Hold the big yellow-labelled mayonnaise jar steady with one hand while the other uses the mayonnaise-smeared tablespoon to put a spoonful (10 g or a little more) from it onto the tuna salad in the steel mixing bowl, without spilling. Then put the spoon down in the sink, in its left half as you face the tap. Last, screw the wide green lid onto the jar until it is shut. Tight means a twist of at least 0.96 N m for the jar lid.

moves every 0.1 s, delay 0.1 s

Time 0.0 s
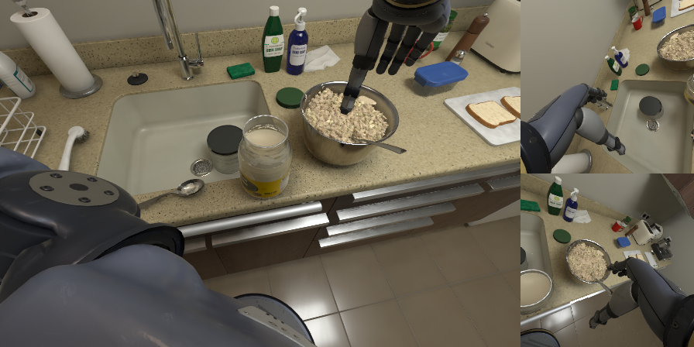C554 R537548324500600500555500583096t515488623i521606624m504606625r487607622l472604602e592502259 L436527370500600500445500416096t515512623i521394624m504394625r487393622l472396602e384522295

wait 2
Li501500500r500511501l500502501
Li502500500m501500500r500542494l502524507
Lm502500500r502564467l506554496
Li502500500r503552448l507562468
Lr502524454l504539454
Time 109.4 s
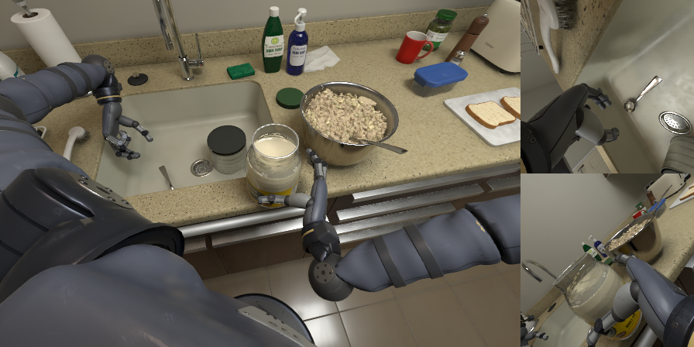C554 R514604323431518570570490571096t515468610i521626611m504626612r487626608l470622587e593556277 L411629366573563471564453561047t515484624i523423625m506422625r490460566l478461560e393562319

hold
hold
hold
hold
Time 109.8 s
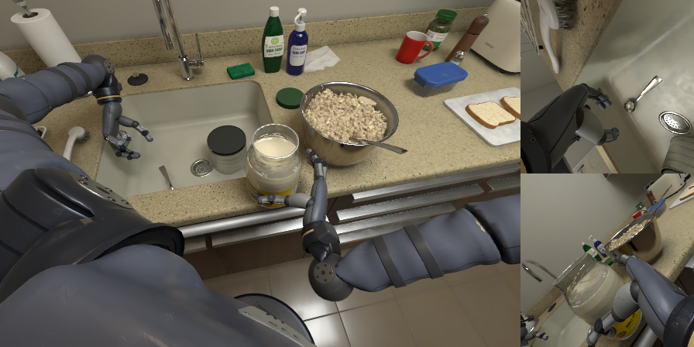C554 R514604323431518570570490571096t515468610i521626611m504626612r487626608l470622587e593556277 L411629366573563471564453561047t515484624i523423625m506422625r490460566l478461560e393562319

hold
hold
hold
hold
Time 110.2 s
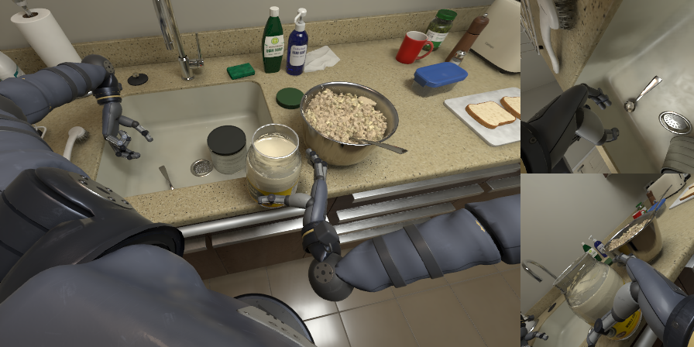C554 R514604323431518570570490571096t515468610i521626611m504626612r487626608l470622587e593556277 L411629366573563471564453561047t515484624i523423625m506422625r490460566l478461560e393562319

hold
hold
hold
hold
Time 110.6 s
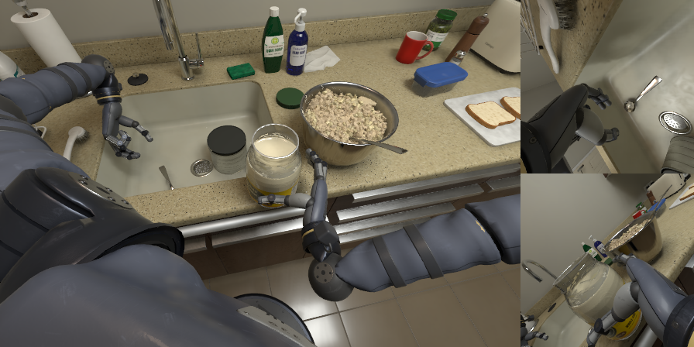C554 R514604323431518570570490571096t515468610i521626611m504626612r487626608l470622587e593556277 L411629366573563471564453561047t515484624i523423625m506422625r490460566l478461560e393562319

hold
hold
hold
hold
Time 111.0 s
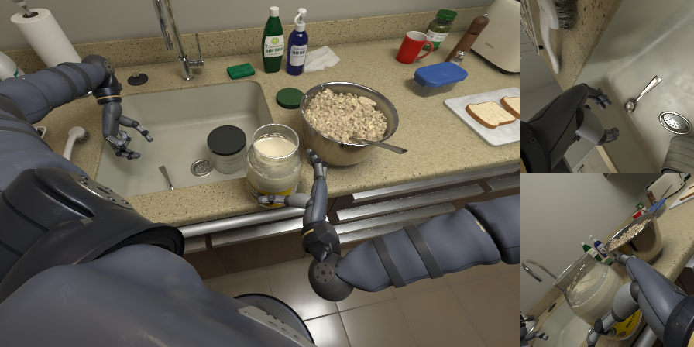C554 R514604323431518570570490571096t515468610i521626611m504626612r487626608l470622587e593556277 L411629366573563471564453561047t515484624i523423625m506422625r490460566l478461560e393562319

hold
hold
hold
hold
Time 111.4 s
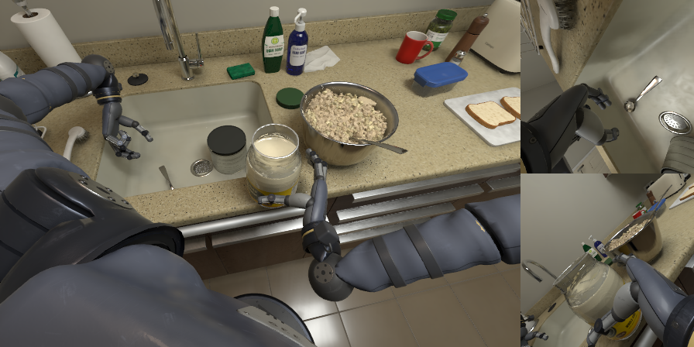C554 R514604323431518570570490571096t515468610i521626611m504626612r487626608l470622587e593556277 L411629366573563471564453561047t515484624i523423625m506422625r490460566l478461560e393562319

hold
hold
hold
hold
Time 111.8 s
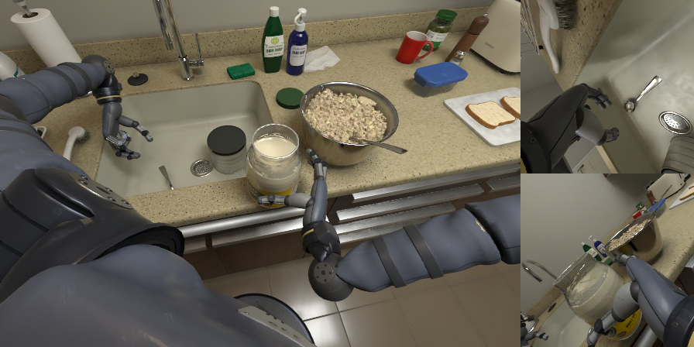C554 R514604323431518570570490571096t515468610i521626611m504626612r487626608l470622587e593556277 L411629366573563471564453561047t515484624i523423625m506422625r490460566l478461560e393562319

hold
hold
hold
hold
